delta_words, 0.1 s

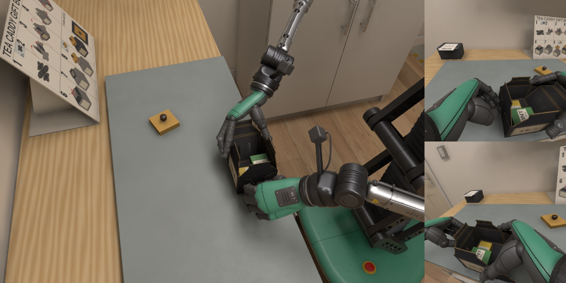R 72 665 521, 15 71 -69, -98 -1 -22, 95, tips 15 -8 124, 21 106 124, 5 99 127, -12 99 122, -28 105 102. L 86 680 426, -24 77 59, 93 0 37, 4, tips 15 -40 123, 20 -61 126, 4 -57 125, -12 -58 121, -28 -60 109. Base. Camera 742, -1 77 63, 100 2 0

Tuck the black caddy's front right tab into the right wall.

R right 1 down 4 tipright 1 close 15t499514503i499490503m500497500r500499500l500501500 L right 2 away 3 cw 3 close 2t500500500i500503499m500500500r500500500l500500500 B500500500
